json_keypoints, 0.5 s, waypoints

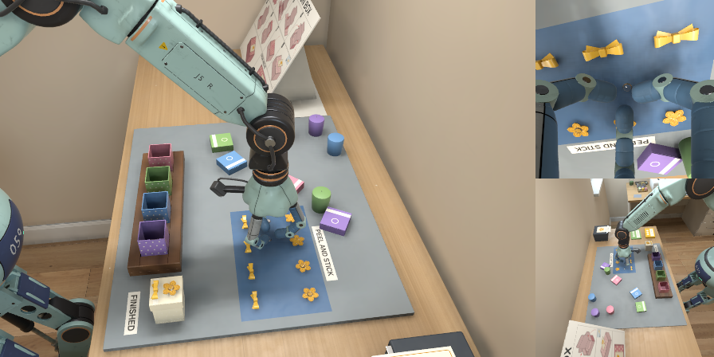R 560 -122 22, 0 0 -100, 70 71 0, 17, tips 0 -17 133, 14 8 132, -14 8 132. Base. Camera 438 -690 673, 15 74 -66, 98 -20 1
{"arm": {"points": [560.1, -121.4, 141.7, 547.5, -135.1, 21.8, 573.5, -108.8, 21.7], "thumb": [0.0, -17.0, 132.8], "index": [14.2, 8.0, 132.2], "middle": [-14.1, 7.8, 132.4]}, "base": [0.0, 0.0, 0.000]}

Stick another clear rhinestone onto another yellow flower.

{"arm": {"points": [558.8, -118.1, 131.4, 545.7, -132.2, 11.4, 572.7, -105.0, 11.4], "thumb": [0.0, -17.4, 132.8], "index": [15.1, 8.1, 132.0], "middle": [-14.8, 8.3, 132.4]}, "base": [0.0, 0.2, 0.000]}
